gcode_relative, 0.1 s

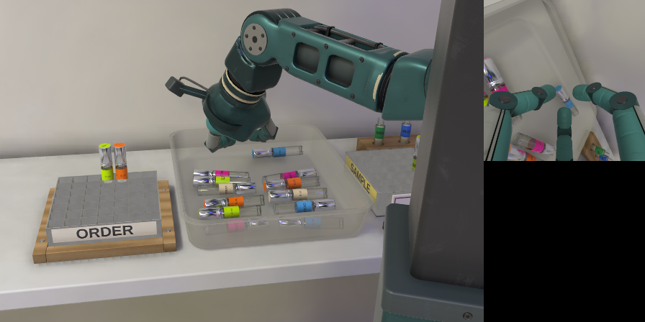R 369 339 76, 76 13 -64, 56 -63 54, 25, tips 0 -21 152, 18 10 152, -18 10 153. Base. Camera -459 135 427, 88 21 -43, 24 -97 1

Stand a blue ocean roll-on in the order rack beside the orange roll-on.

G91 G1 X5.1 Y-4.8 Z-1.6 A1.0 B1.0 C-3.9 S25.5
